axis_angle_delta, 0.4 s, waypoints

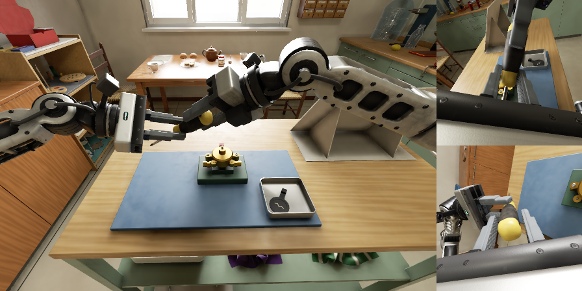R 445 3 277, 29 76 -58, 34 -65 -68, 42. L 458 45 250, 16 -94 -32, -89 0 -45, 27. Base. Head -6 40. Camera 125 -8 478, 76 -8 -65, -10 -100 0

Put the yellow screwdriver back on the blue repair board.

right position: -2.0 -6.1 3.8; rotation: -0.91 -0.37 -0.17 3.4; gripper: 4.7
left position: 0.4 0.7 -0.8; rotation: 0.40 0.78 0.49 6.1; gripper: 0.0
base: 0.0 0.0 0.0
head: -0.1 0.0
